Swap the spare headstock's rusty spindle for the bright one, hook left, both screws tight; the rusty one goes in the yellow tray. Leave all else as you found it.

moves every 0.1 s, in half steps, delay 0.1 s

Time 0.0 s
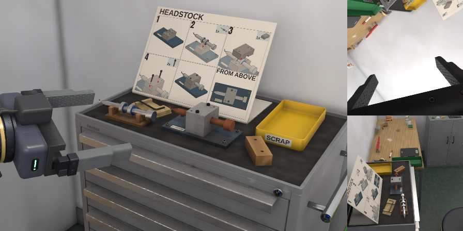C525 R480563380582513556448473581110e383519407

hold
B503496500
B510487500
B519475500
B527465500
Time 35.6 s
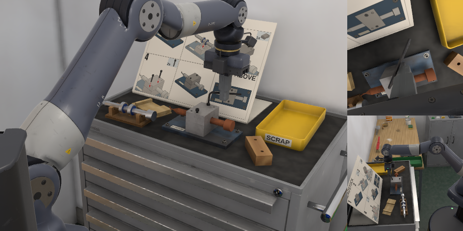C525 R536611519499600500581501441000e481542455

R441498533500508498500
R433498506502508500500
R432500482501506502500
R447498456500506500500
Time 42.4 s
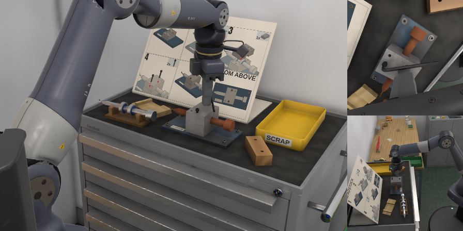C525 R526610505499600501524501403000e473527443

R544500538
R527500542
R512498534500500498500
R503496513
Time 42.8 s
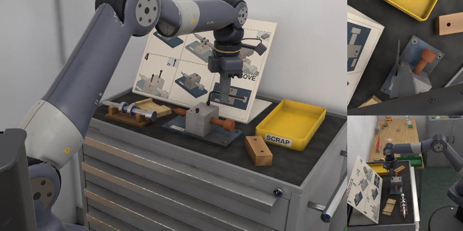C525 R537610513499600500524500403000e481538451

R499490496
R498466491
R499446498
R503460511
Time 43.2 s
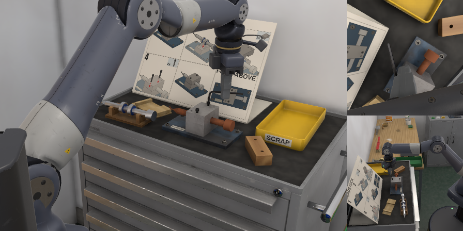C525 R537605513500600500524500403000e480537450

R507486522500500500522
R507502522
R504504515
hold
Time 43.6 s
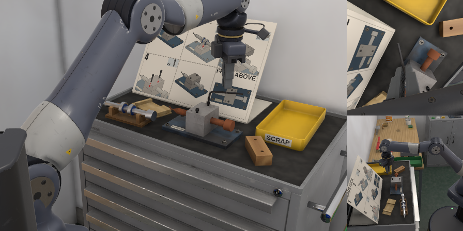C525 R539602517500600500524500403015e482541453

hold
hold
hold
hold
R503506497497506514500
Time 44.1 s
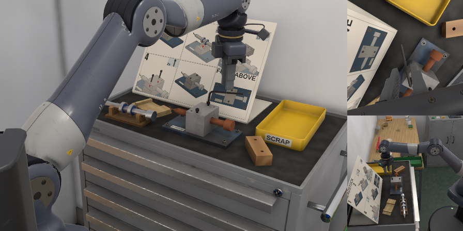C525 R539603518500600500524500403022e483542454

R505516495494510525500
R505526495494510523500
R501524494496508516500
R497520495500504508500
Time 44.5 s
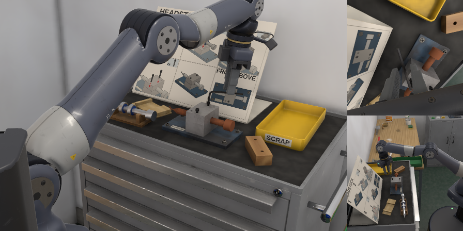C525 R540607517484599497517500401022e490553457

R497516497501500504478
R497508497
hold
hold
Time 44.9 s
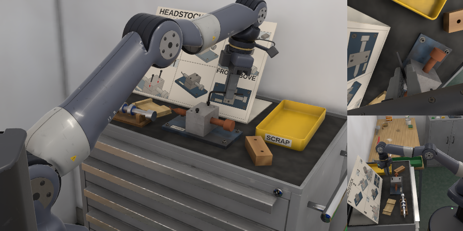C525 R539610517482598497517501401005e490553457

hold
hold
R498496500500498498500
R494492507503484486500
R490486514506464475500
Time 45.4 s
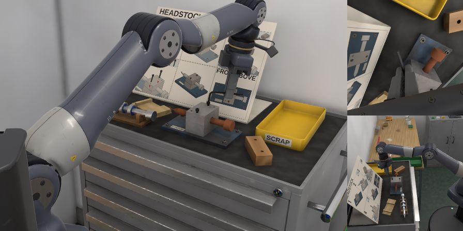C525 R539609517484599497519501402004e490553457

R485486519508446477500
R482490522506434485500
R478494523504426493500
R474496521501424496500
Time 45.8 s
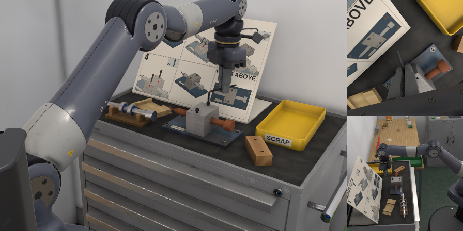C525 R537607522500600500558500419004e483545456

R471498518500424498500
R468498515498424500500
R467498510498424500500
R466498506500426500500
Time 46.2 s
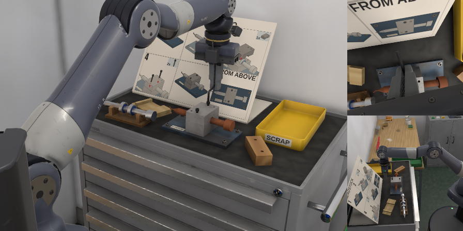C525 R530607527501600500596499470004e479543458

R465498500500426500500
R467498498498430500500
R478498497498454500500
R491498496500480500500
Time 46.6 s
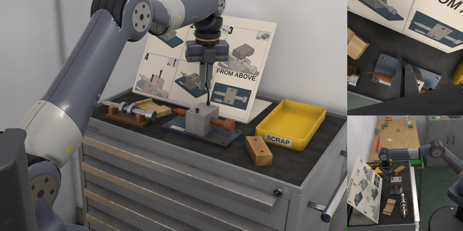C525 R524607527500600500598500518004e475540457

R497498497500494500500
hold
hold
hold
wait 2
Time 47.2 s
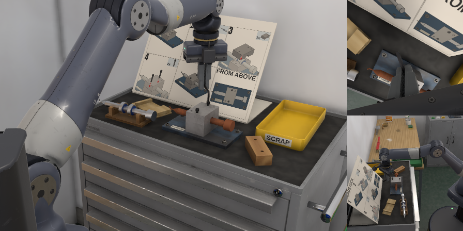C525 R524607527500600500598500521004e475540457

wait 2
R499496498
R499494498
R499492496
R499492496500502500500
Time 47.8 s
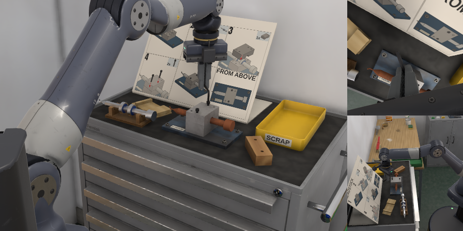C525 R524607527500600500598500521004e475540457

R504490493500506500500
R514488485500514500500
R536488470500532502500
R556494454500552502500
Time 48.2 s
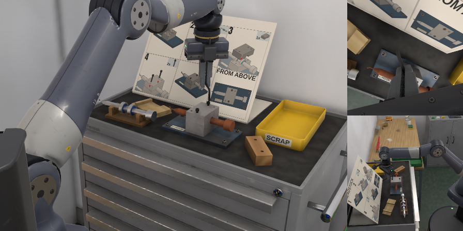C525 R526605525500600500599500512004e477539456

R572506439501568502500
R579514427500574500500
R582520417500578500500
R581526413500580500500
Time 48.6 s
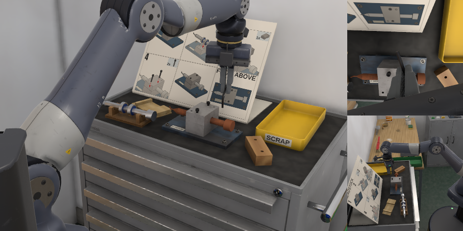C525 R540606513500600500595500468004e482539451

R580530408500580500500
R574530407500578500500
R568528405502576500500
R559526411502570500500
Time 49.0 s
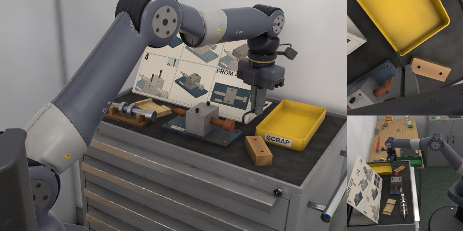C525 R559613491500600500553500415004e492539440

R543520434500554500500
R524512459500534500500
R509504480500516500500
R502498492
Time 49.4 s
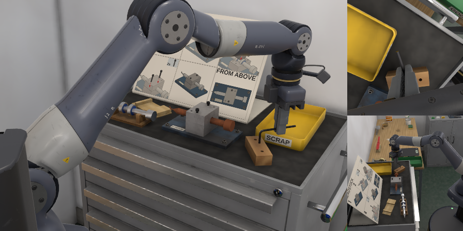C525 R567618478500600500520501402004e495539435

hold
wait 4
R498498501
hold
hold
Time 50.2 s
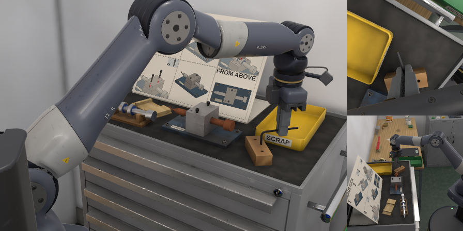C525 R567617478500600500520500402004e495540436

hold
R498500491
R500502484501500502500
R501504480501500504500
R499506479501500504500
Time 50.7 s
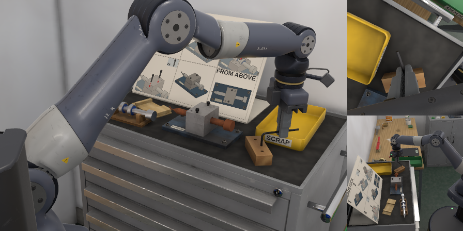C525 R567618475498600501520501402004e496539434

R499506487
R499506496
R498510500
R498514500
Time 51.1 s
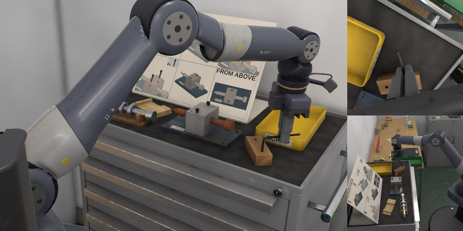C525 R567620474497600501520502402004e496539434

R498520500
R498526500
R498526500
R498522500
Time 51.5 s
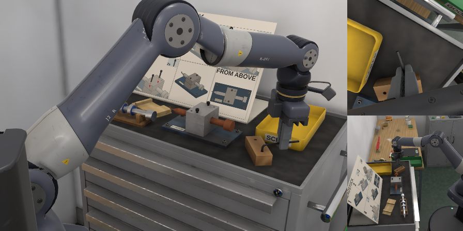C525 R567626474497600501520502402004e498541434

R498512500
hold
hold
R498500500500500500510
hold
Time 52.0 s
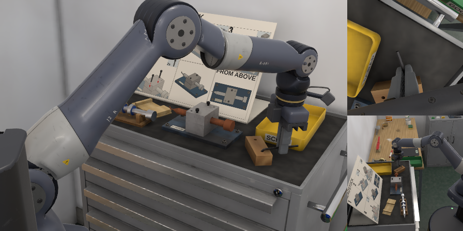C525 R567627474497600501520502402004e498541434

hold
hold
R498494500
R498486500
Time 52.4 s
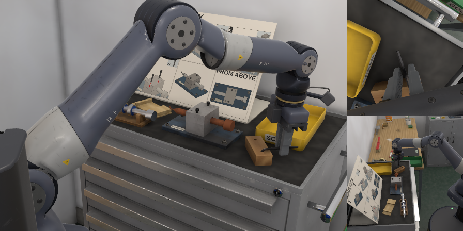C525 R567627474497600501520502402014e498541434

R496474501500498498500
R489462503503496497500
R472458514506488491500
R452458529510478484500
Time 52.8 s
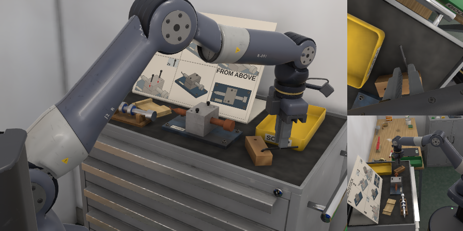C525 R565620475500600504525504403014e493536433

R432460541513472479540
R420462549516466475540
R415462554517462473540
R415462554517462473540
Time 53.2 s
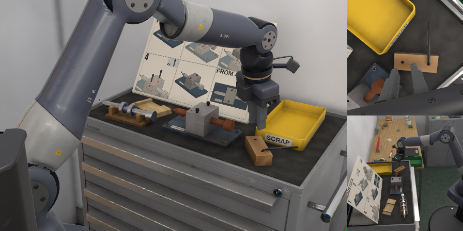C525 R551613484514598515546507411028e480526431

R413466553517462473540
R413472553517462473538
R417484552519464474500
R422498549518466476500
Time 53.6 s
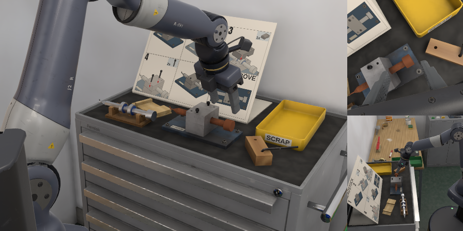C525 R533607497527591533570505429064e464516425

R435508540513470479500
R454510528510478486500
R473508516506488493500
R490502506
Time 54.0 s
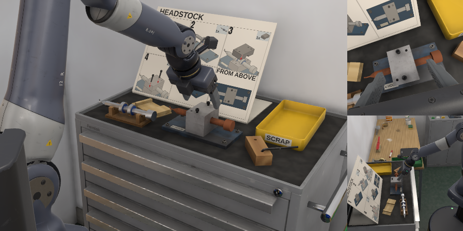C525 R520609505531583547584500445080e456513423

hold
R500500500500500500500
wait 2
R499498498
R500500498
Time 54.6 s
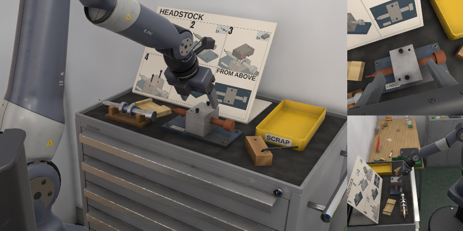C525 R520609505531583547584500446080e456513423

R501508504
R504518509
R507526514
R508528516
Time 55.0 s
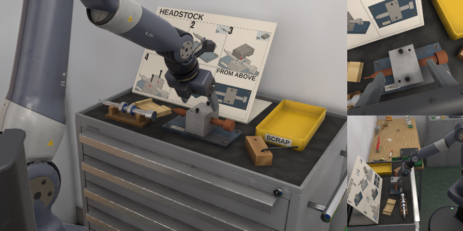C525 R521612507531583547584500445080e458515426

R506526516
R507520512
R506516510
R503510505
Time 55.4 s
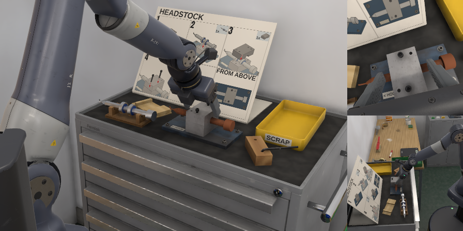C525 R522617510531583547584500446080e461517430

R501504502
R500500500
hold
R498498500500500500460
R500498500500500500460
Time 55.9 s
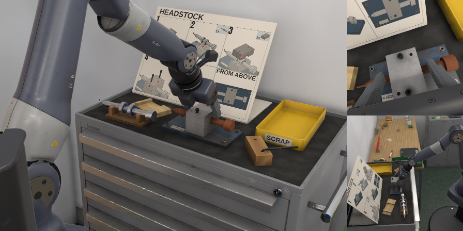C525 R523618510531583547584500446080e461517431

R500500498500500500460
R500500498500500500460
R498500500502500500460
R498498500502500500490
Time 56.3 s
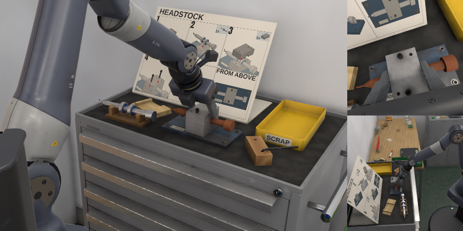C525 R523618510531583547584500446056e461517431

R500498500500500500490
R500500500500500500490
hold
hold
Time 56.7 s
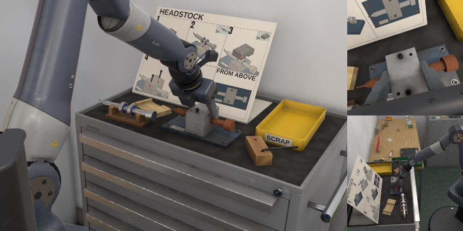C525 R523618510531583547584500446056e461517431

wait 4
R500500498
hold
hold
hold
R500494500
R500488500
R500476500
R499468498
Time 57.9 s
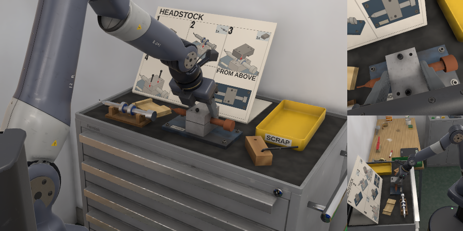C525 R523617510530583547584500446056e461517430

R499468498
R499472498
R500482500
hold
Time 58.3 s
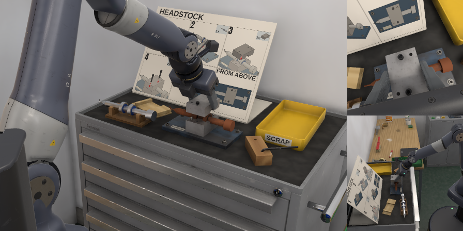C525 R523611510531583547584500445056e459515428

hold
hold
R505494489500498500500
R516488477500494500500
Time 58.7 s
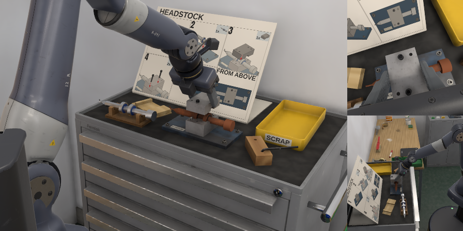C525 R523611510530583547584500446056e459515428

R533482467500486498500
R550480465500480498500
R569484471500472498500
R580492482500468498500
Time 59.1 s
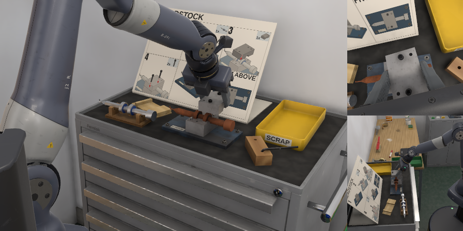C525 R531607504524582551590500456056e461515424

R589498491500464498500
R589498497500464498500
R589498499500462498500
R589498499500462498500
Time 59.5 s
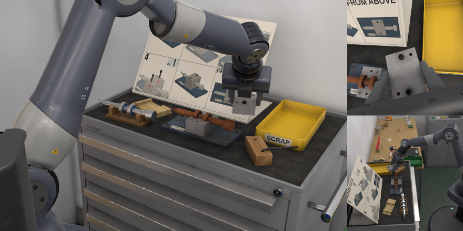C525 R550607502509582556598501483056e477522427

R587500498500464498500
R582506501500468500500
R568524510502472499500
R553542519502478499500
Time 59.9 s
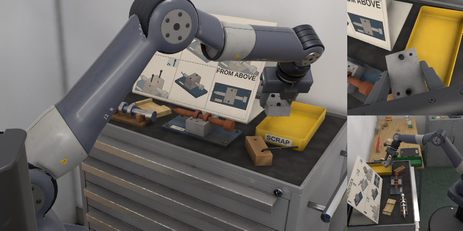C525 R571610502492582557599501512056e500543432

R537556525500486498500
R526566527500490498500
R515560522502494499500
R509546514502496500500
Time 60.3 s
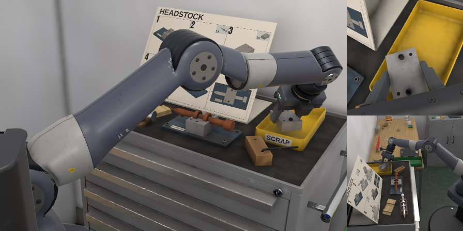C525 R577624508487581557598501521056e510559437

R504528507500498500500
R500518502
R498508500
R497506497
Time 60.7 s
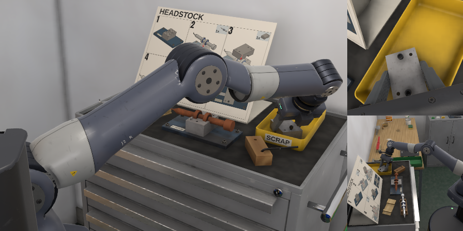C525 R578628509487582556598501522056e511563438

hold
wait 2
R498506500500500500517
hold
hold
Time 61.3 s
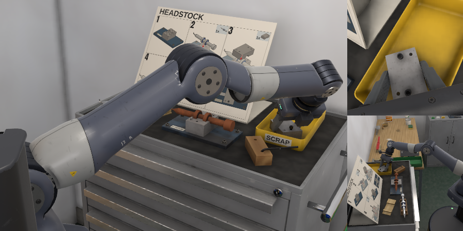C525 R578629509486581556598501522066e511564438

hold
hold
hold
R499494498
R499486498
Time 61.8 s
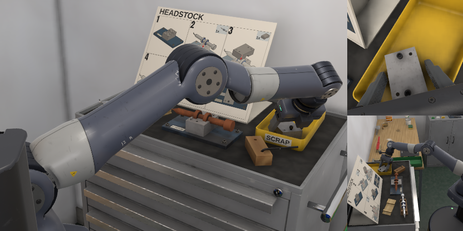C525 R578629509487581557598501522073e511564438

R496474493500498498500
R490462489501496496500
R475458484502490492500
R455458475503480486500
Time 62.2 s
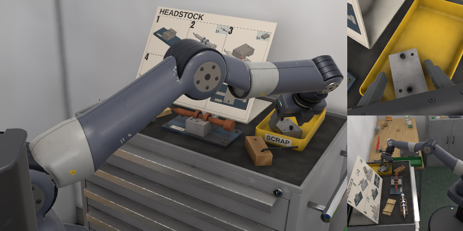C525 R577625508487581557597500523073e510560437

R436462468503470480460
R422464465503464478500
R414466465504460476500
R416468465504460474500
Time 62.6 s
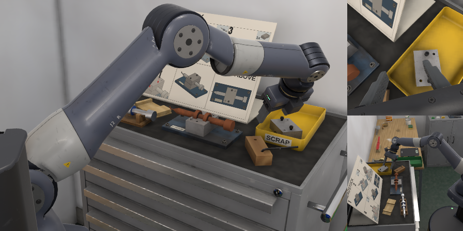C525 R562615501486581556587484546058e496538431

R416476472506462475500
R414486479506462477500
R419502495503464478500
R427520511503468480500
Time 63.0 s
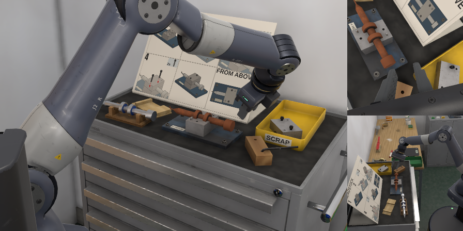C525 R546611496485581556569468565033e486528427

R440526518501476486500
R459522515502484490500
R478512507501490494500
R491504502
